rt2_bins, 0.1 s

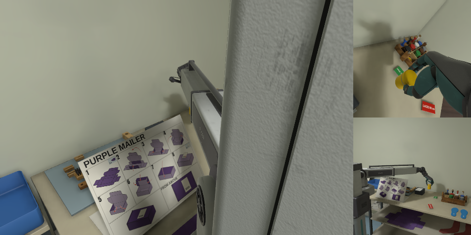R 698 -556 188, -1 0 -100, 31 -95 0, 40, tips 14 17 122, 23 72 123, 6 72 123, -8 28 64, -17 31 56. Base. Camera -45 254 675, 65 -60 -46, -69 -73 -2

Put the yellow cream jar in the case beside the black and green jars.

0 131 124 123 129 129 128 186 128 128 128 128 128 128 128 128 128 128 128 128 128 128 128 128 106 128
